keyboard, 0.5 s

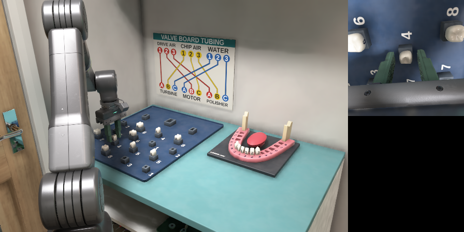R -252 558 1111, 0 100 0, -62 0 -79, 36. Base. Camera 595, -1 40 92, 100 4 0

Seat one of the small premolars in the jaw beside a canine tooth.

> f1 x36
